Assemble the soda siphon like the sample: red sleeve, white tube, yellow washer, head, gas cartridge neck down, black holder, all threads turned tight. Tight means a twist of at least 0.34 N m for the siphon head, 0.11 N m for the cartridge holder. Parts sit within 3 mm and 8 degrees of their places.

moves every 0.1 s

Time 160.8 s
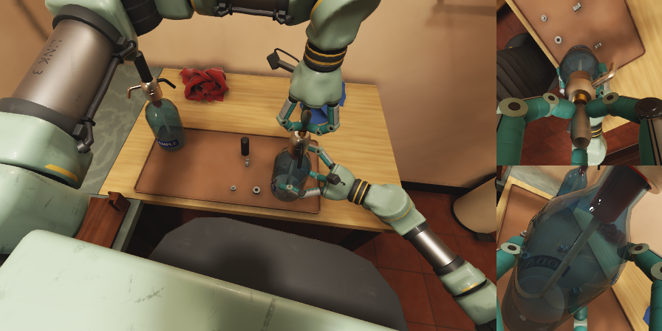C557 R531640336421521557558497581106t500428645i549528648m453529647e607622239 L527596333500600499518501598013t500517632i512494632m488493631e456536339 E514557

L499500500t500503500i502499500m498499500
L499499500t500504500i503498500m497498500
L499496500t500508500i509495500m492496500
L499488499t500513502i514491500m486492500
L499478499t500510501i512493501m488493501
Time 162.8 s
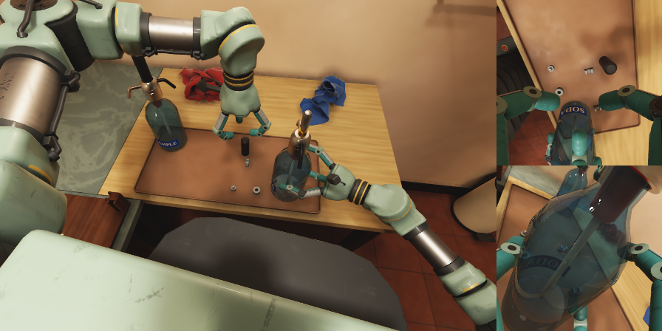C557 R531640336421521557558497581106t500428645i549528648m453529647e607622238 L493621352500600499486501599047t500532633i527485633m473485632e425551339 E514557

L502550540501490500500
L505549537501492500500
L506548531501493500500
L505542520
L502534510501497500500
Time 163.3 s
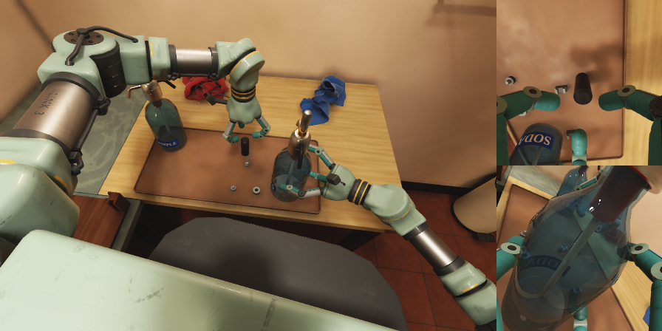C557 R531640336421521557558497581106t500428645i549528648m453529647e607622238 L495640365500600499476501597047t500532633i527485633m473485632e432564339 E514557

L500520502
L500509499
hold
L500499499
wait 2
L500507499t500496500i495502500m504502501
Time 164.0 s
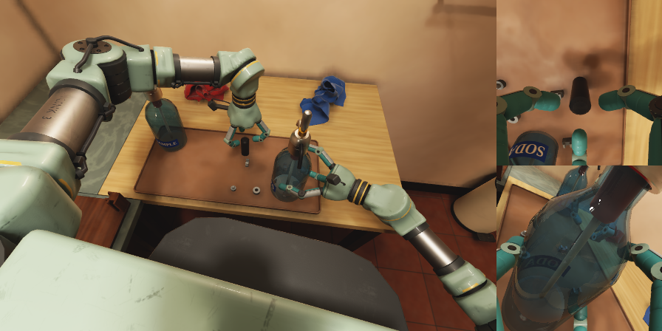C557 R531640336421521557558497581106t500428645i549528648m453529647e607622238 L495646366500600500475500597047t500532633i527485633m473485632e433568339 E514557

L500517498
L500525498i495503500m504502500
L500528498t500494500i495503500m505503500
L500527499t500494500i495503500m505503500
L499524499i495503500m505503500
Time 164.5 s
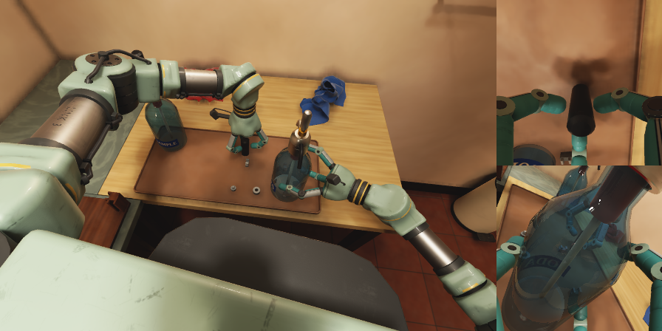C557 R531640336421521557558497581106t500428645i549528648m453529647e607622238 L496655366500600499475500597032t500524633i520488633m479488633e435574338 E514557

L499515499t500497500i495503500m505503500
Lt500497500i495503500m505503500
L500501499t500497500i495503500m505503500
Lt500501499i499501499m501501499
Lt500497497i494503495m506503495
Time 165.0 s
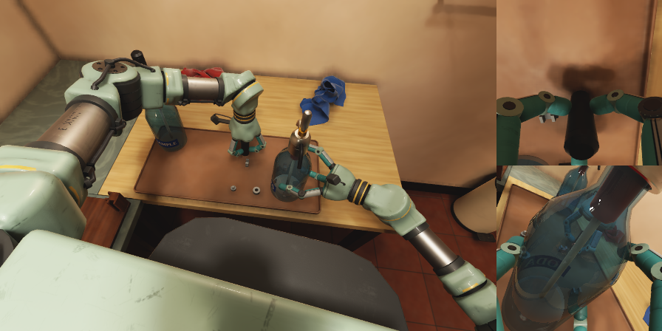C557 R531640336421521557558497581106t500428645i549528648m453529647e607622238 L496659366500600500475500597023t500521633i516491634m483491634e436577337 E514557

Lt500493495i489506492m511506492
Lt500490494i487507490m513507490
Lt500491495i488507492m512507492
L500492499i488506492
L500481499500498500500
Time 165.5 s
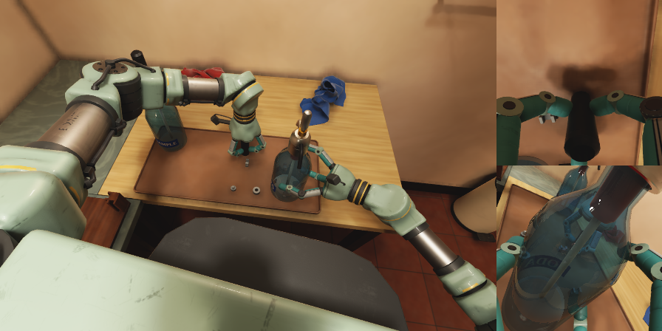C557 R531640336421521557558497581106t500428645i549528648m453529647e607622238 L496660366500600500475500597021t500521632i515492632m485491631e436577337 E514557

L500465499500494500500
L500451498500488500500
L501440497500481500500
L502434496500475500500
L505432494500470500500
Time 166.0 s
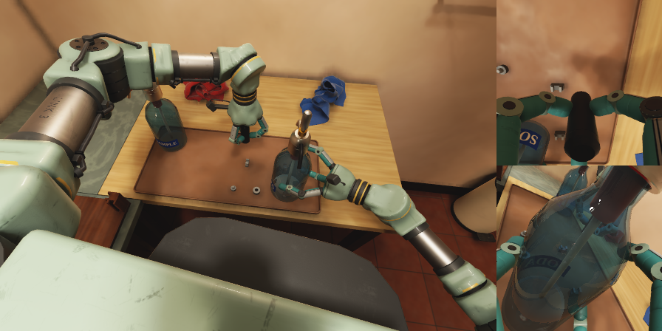C557 R531640336421521557558497581106t500428645i549528648m453529647e607622238 L496640365500600500457500590021t500521632i515492632m485491631e432566339 E514557

L507432492500466500500
L509433489500464500500
L511433487500462500500
L514434484500460500500
L517436481500459500500
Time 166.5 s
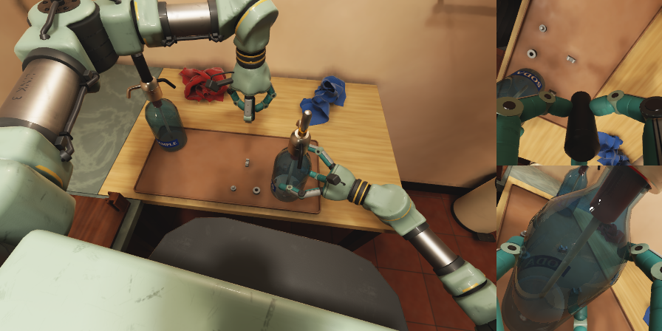C557 R531640336421521557558497581106t500428645i549528648m453529647e607622238 L500612361500600501417500556021t500521632i515492632m485491631e433551340 E514557

L520438478500459500500
L523440475500460500500m511508493
L526443472499461500500
L529446469499463500500
L533451466500465500500
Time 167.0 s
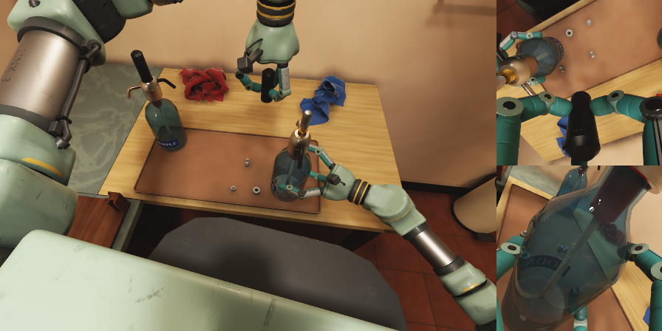C557 R531640336421521557558497581106t500428645i549528648m453529647e607622238 L510587351500600500400500501021t500521632i515492632m485491632e442539340 E514557

L536456462500467500500
L537465460500472500500
L536476461500477500500
L529491469500484500500
L518506480500490500500
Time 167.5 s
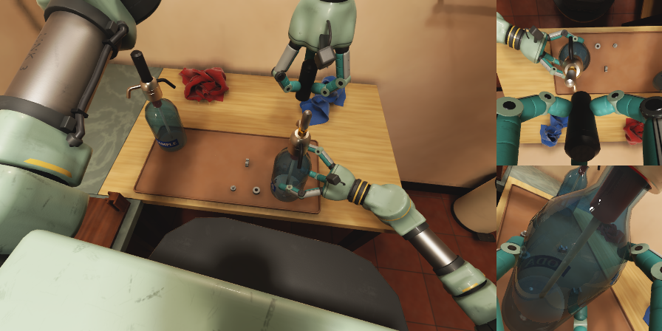C557 R531640336421520557558497581106t500428645i549528648m453529647e606622238 L525574336499600501407500463021t500521632i515492632m485491632e457532338 E514557

L508513490
L501511495499498499500
L499504498
hold
hold
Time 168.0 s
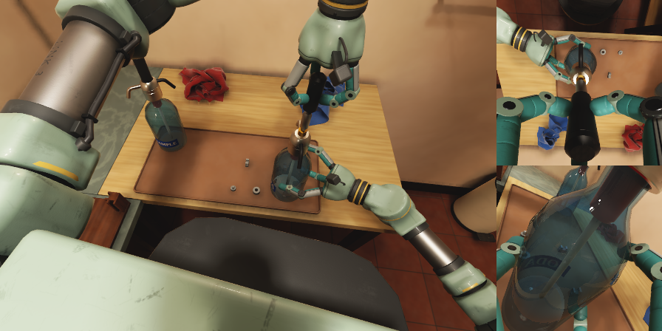C557 R531640336421520557558497581106t500428645i549528648m453529647e607622238 L527578333500600500409500458021t500521632i515492632m485491632e460536338 E514557

L499500499m510509492
L498503500500499500500
L498506500500497500500
L498511500500494500500
L498514499500491500500
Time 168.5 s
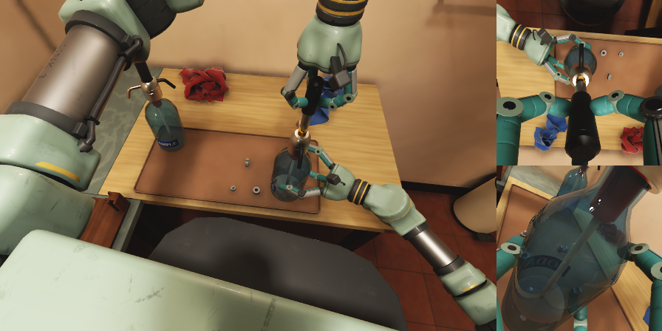C557 R531640336421520557558497581106t500428645i549528648m453529647e606622238 L527580333500600500410500456021t500521632i515492632m484492632e460537339 E514557

L498515499500489500500
L498516499500489500500
L499516499500489500500
L499516500500488500500
L499512499500488500500
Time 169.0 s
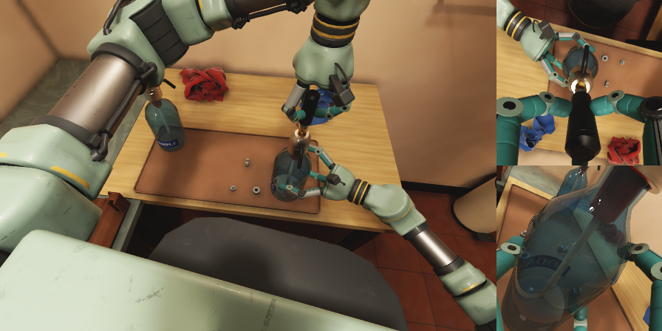C557 R531640336421520557558497581106t500428645i549528648m453529647e606622238 L527587333500600500420500440021t500521632i515492632m484492632e461550340 E514557

L499511499500488500500
L499512499501488500500
L499514499501488500500
L498508499500488500500
L498501500500490500500
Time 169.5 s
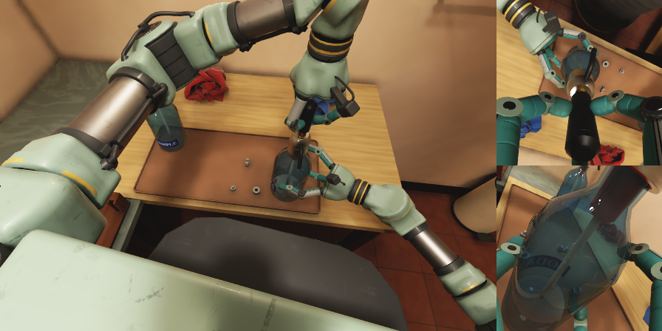C557 R531640336421520557558497581106t500428645i549528648m453529647e606622238 L527592333500600500431500427021t500521632i515492632m484492632e463561339 E514557

L498497501499493500500
hold
hold
L499498499
hold
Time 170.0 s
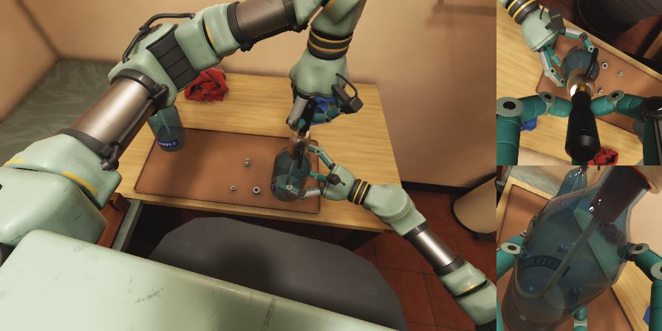C557 R531640336421520557558497581106t500428645i549528648m453529647e606622238 L527592334500600499435499424021t500521632i515492632m484492632e464562339 E514557

hold
hold
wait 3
L498499500501500499500
hold
hold
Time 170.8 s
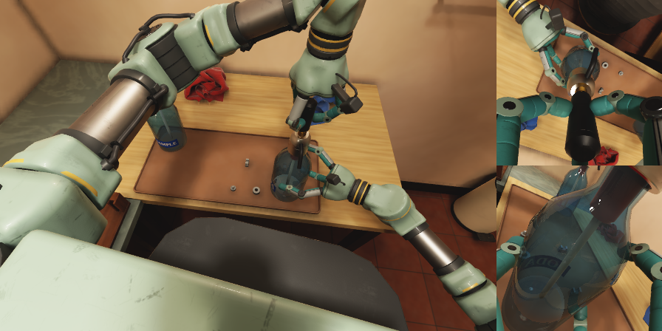C557 R531640336421520557558497581106t500428645i549528648m453529647e606622238 L527592334500600500435500424021t500521632i515492632m484492632e463562339 E514557

hold
L499499500
hold
hold
hold
L498499499500500501500
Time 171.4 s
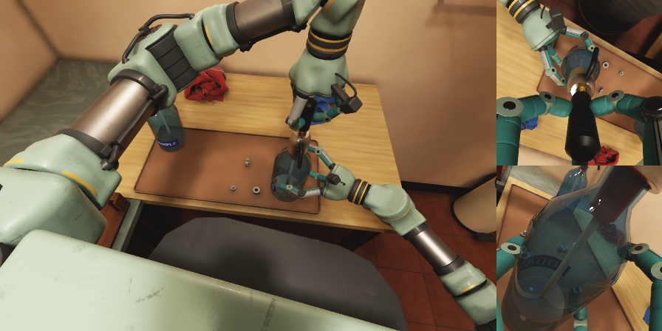C557 R531640336421520557558498581106t500428645i549528648m453529647e606622238 L527592334500600500435500424021t500521632i515492632m484492632e463562339 E514557

hold
Li488507491
hold
hold
L499499500
hold
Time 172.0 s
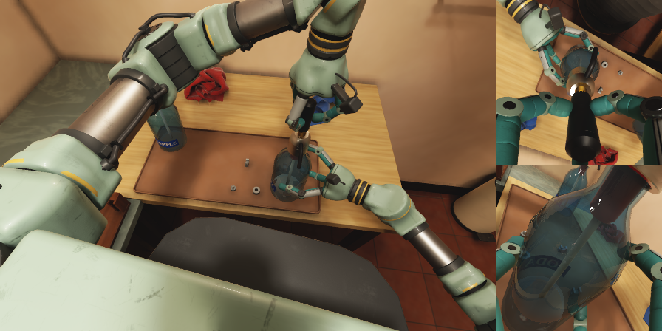C557 R531640336421520557558497581106t500428645i549528648m453529647e606622238 L527592334499600500435499424021t500521632i515492632m484492632e464562339 E514557

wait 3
L498500500
L498501500
hold
hold
L499500500
hold
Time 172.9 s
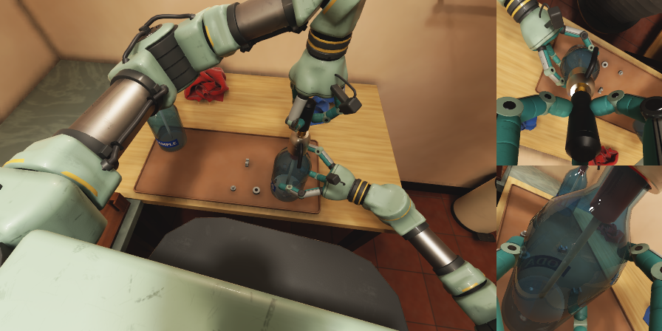C557 R531640336421521557558498581106t500428645i549528648m453529647e606622238 L527592334499600500435499424021t500521632i515492632m484492632e463562339 E514557

hold
hold
hold
hold
hold
hold
hold
hold
hold
hold
hold
hold
hold
hold
hold
hold
Li489507492
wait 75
Lm511507493
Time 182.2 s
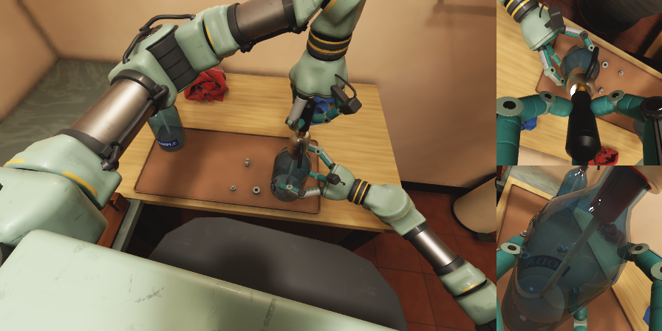C557 R531640336421521557558498581106t500428645i549528648m453529647e606622238 L527592334499600500435499424021t500521632i515493632m484492632e463562339 E514557

hold
hold
hold
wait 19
L498498500500500499500
hold
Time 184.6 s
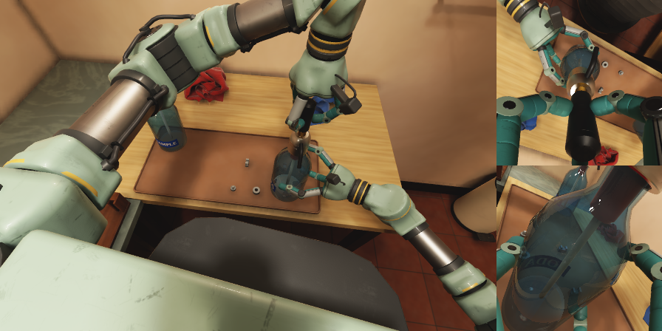C557 R531640336421520557558498581106t500428645i549528648m453529647e606622238 L527592334499600500435500424021t500521632i515493632m485492632e463562339 E514557

hold
hold
L499499498501503500500
L500500497501510500500i488506492
L500501496501516500500
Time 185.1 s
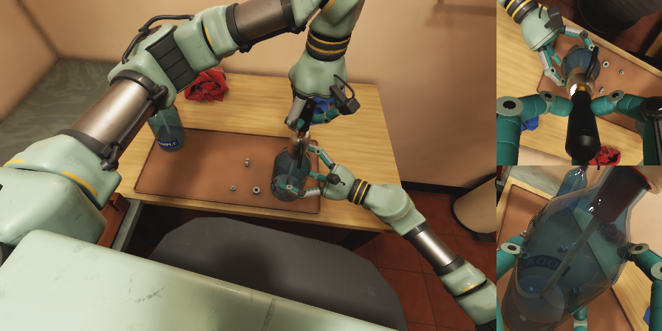C557 R531640336421521557558498581106t500428645i549528648m453529647e606622238 L527592334500600500432500427021t500521632i515493632m485492632e463562339 E514557

L500502497501520500500
L499502498500517500500
L499503499
L499503499
L499502500500501500500
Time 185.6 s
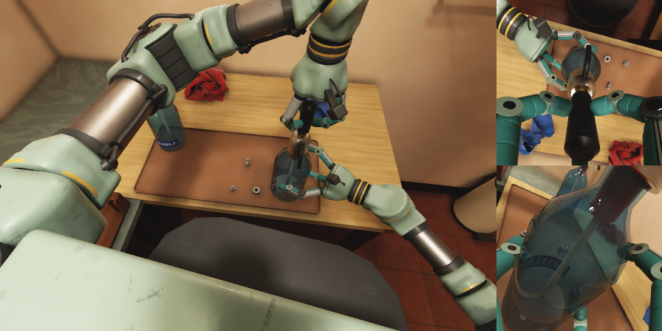C557 R531640336421521557558497581106t500428645i549528648m453529647e607622238 L527593334500600501419501442021t500521631i515493632m485492632e463562339 E514557

hold
L498499500m510508492
L498500500
L498501499
L498502499
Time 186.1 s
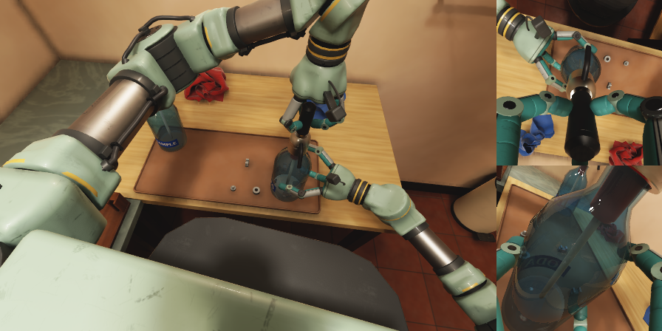C557 R531640336421520557558498581106t500428645i549528648m453529647e606622238 L527594334500600501418500442021t500521632i515493632m485492632e463563339 E514557

L499502499
L499502500
hold
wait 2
L499502500500513500500e498494501
L499502499500527500500e495487502
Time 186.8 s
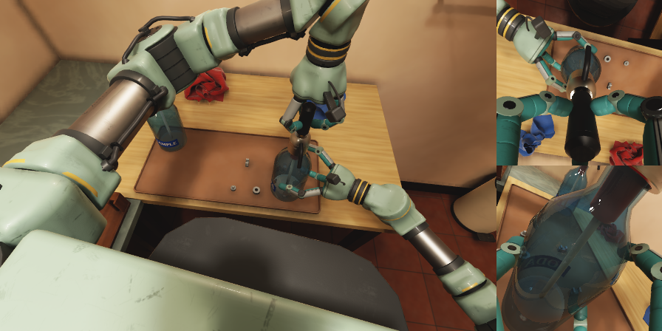C557 R531640336421521557558497581106t500428645i549528648m453529647e607622239 L527594334500600501417500444021t500522631i515493631m485492632e463562339 E514557

L499502499500546500500e489475504
L499502498500559500500
L498502498500568500500
L498502498500572500500
L498502499500573500500
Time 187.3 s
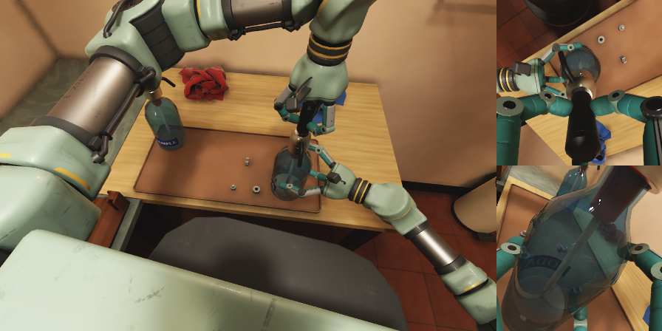C557 R531639337421521557558497581106t500428646i549528648m453529647e607622239 L527593333500600501403500522021t500522631i515493631m485492631e459551340 E514557

L498502499500574500500
L497502499500574500500
L497502499500574500500
L497502499500573500500
L497502500500573500500
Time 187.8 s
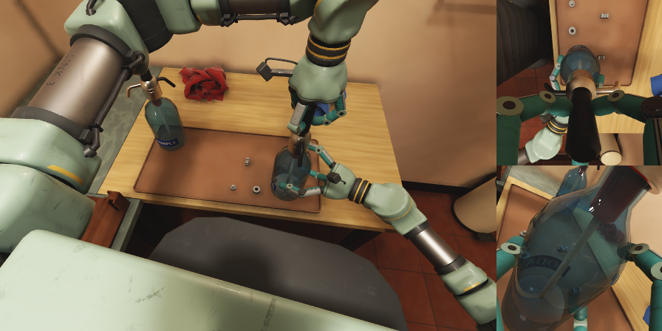C557 R531639337421521557558498581106t500428646i548528648m453529647e607622239 L527594333500600500472500596021t500521631i515493631m484492631e457542340 E514557

L497502500500573500500e498487499
L497502501500574500500
L497502501500574500500
L498502501500574500500
L498502501500573500500
